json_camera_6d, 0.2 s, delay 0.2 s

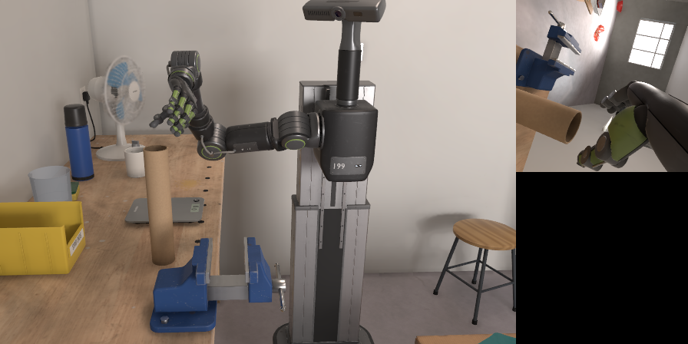R -210 -105 1114, -59 74 -34, 69 25 -68, 72, tips 16 5 113, 25 90 112, 7 95 114, -11 95 111, -28 91 94. Camera 1498, 0 -94 -34
{"arm": {"position": [-0.210, -0.105, 1.114], "rotation": [0.415, 0.631, 0.655, 0.694, 0.245, -0.677], "gripper": 0.072, "thumb": [0.016, 0.005, 0.113], "index": [0.025, 0.090, 0.112], "middle": [0.007, 0.095, 0.114], "ring": [-0.011, 0.095, 0.111], "little": [-0.028, 0.091, 0.094]}}

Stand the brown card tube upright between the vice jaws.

{"arm": {"position": [-0.215, -0.063, 1.121], "rotation": [0.415, 0.631, 0.655, 0.694, 0.245, -0.677], "gripper": 0.072, "thumb": [0.017, 0.005, 0.113], "index": [0.025, 0.094, 0.111], "middle": [0.007, 0.095, 0.114], "ring": [-0.011, 0.095, 0.111], "little": [-0.029, 0.093, 0.093]}}
